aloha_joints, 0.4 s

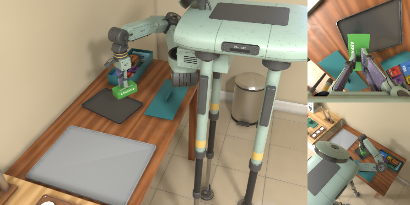R joints 68 102 -64 137 -63 98 16, 519 19 143, 0 0 -100, 84 -55 0, 11. Torso joints 565. Base. Camera -110 1132 961, 32 -74 -60, -93 -36 -5
[1.186, 1.776, -1.125, 2.383, -1.100, 1.710, 0.284, 0.09, 0.565, 0.000, 0.000, 0.000]

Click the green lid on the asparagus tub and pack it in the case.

[1.477, 1.790, -1.169, 2.306, -1.130, 1.708, -0.223, 0.00, 0.565, 0.000, 0.000, 0.000]
